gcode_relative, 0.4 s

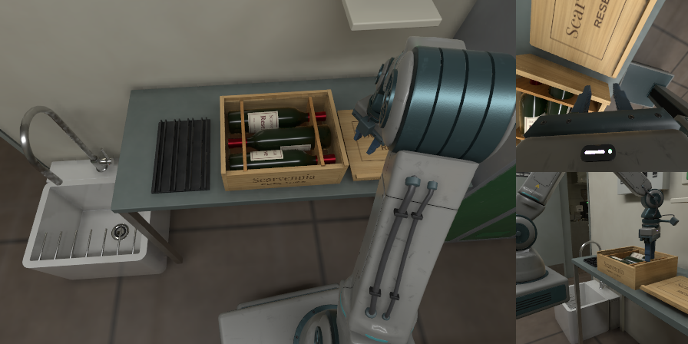R 493 -213 152, 0 0 -100, -94 -35 0, 40. Base. Camera 108 137 824, 47 -8 -88, -19 -98 -1

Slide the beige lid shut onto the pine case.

G91 G1 X-19.8 Y-28.9 Z-3.6 A0.1 B0.1 C-16.5 S40.4
